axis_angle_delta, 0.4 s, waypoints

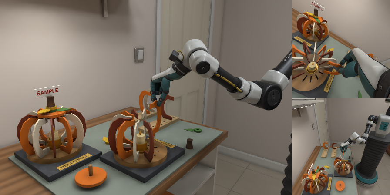R 605 -310 192, 18 4 -98, 52 -85 6, 0, tips 15 39 124, 16 55 126, 7 45 65, -10 41 59, -22 41 53. Base. Camera 929 436 422, -34 -91 -25, -94 35 1

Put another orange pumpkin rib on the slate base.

position: 0.7 1.4 -0.6; rotation: 0.01 0.00 -1.00 6.2; thumb: 0.1 0.6 -0.2; index: 0.1 -0.7 -0.2; middle: 0.0 0.0 0.0; ring: 0.0 -0.1 0.0; little: 0.1 -0.1 0.1
base: 0.0 0.0 0.0
